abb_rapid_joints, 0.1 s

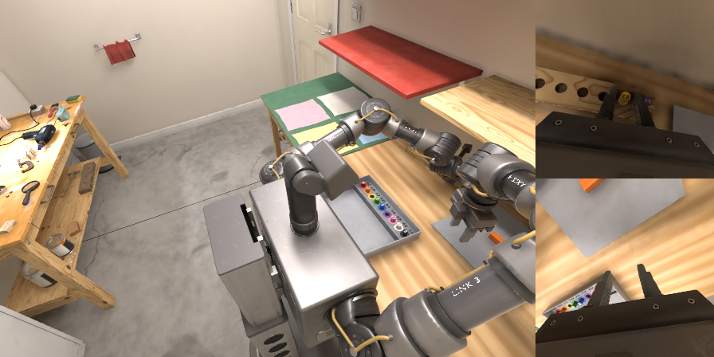R joints 137 9 -123 106 -54 38 -154, 475 -90 147, 0 0 -100, -34 -94 0, 44. L joints 105 10 -117 78 -55 -24 -19, 752 117 38, 72 4 -70, 6 -100 0, 27. Torso joints 552. Base. Camera -78 -355 860, 13 71 -70, 93 -33 -16
T_ROB_R: MoveAbsJ [137.3,9.0,-122.7,106.3,-53.8,38.5,-153.9], vmax, fine, tool0;
T_ROB_R: g_MoveTo 43.6;
T_ROB_L: MoveAbsJ [104.7,9.9,-116.5,77.8,-54.7,-24.4,-19.4], vmax, fine, tool0;
T_ROB_L: g_MoveTo 27.3;
Set_torso [552.5];
Set_base [0.0,0.0,0.0];

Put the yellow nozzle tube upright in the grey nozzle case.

T_ROB_L: MoveAbsJ [104.7,9.9,-116.5,77.7,-54.7,-24.4,-19.4], vmax, fine, tool0;
T_ROB_L: g_MoveTo 22.3;
Set_base [0.1,0.0,0.0];
